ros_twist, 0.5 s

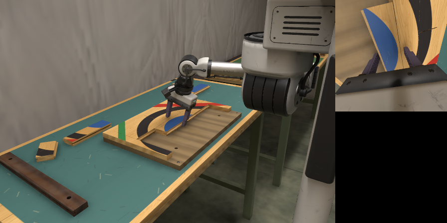R 651 -238 45, 25 0 -97, 97 0 25, 68. Base. Camera 92 566 488, 55 -74 -39, -81 -59 -3

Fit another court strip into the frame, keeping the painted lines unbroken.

twist: {linear: {x: -0.015, y: 0.002, z: 0.015}, angular: {x: 0.00, y: 0.08, z: 0.00}}
gripper: {position: 0.072}
cmd_vel: {linear: {x: 0.000, y: 0.000}, angular: {z: 0.000}}
